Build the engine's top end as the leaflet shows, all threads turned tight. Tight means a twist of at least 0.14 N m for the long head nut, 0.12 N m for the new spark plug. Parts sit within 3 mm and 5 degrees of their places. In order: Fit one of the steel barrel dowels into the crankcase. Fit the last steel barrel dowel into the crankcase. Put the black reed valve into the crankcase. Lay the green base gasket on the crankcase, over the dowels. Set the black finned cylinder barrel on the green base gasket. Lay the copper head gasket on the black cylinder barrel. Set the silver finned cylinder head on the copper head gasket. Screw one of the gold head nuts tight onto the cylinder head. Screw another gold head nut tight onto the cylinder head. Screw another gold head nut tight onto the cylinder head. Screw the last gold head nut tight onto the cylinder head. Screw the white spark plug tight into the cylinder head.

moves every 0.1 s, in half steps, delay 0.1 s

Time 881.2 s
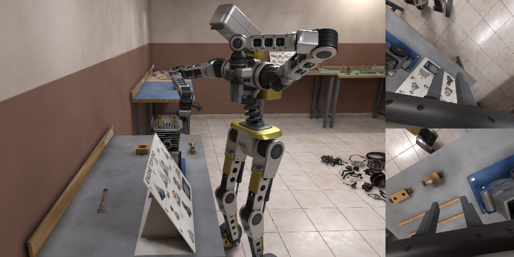C519 R490638634500600500487500401042e477567703 L539569524500600500549500413024e609514507

R536544538501424498500e513502518
R532540534500434500500
R522534522500456500500
R512530511500476500500
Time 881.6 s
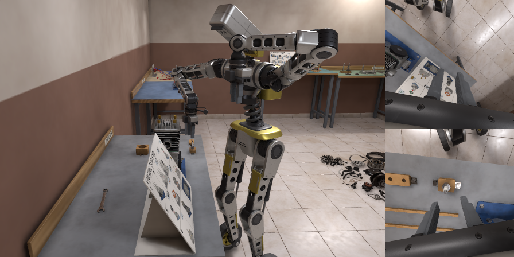C519 R497648642500600500540500408042e480568707 L539569524500600500549500413024e609514507

R504518505
R501506503500498500500
hold
hold
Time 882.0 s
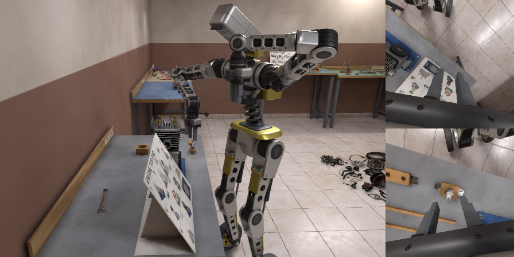C519 R499652644500600500550500413042e481570708 L539569524500600500549500413024e609514507

R500526500500492500500
R501550503500484500500
R501554503500486500500
R500542500498490499500
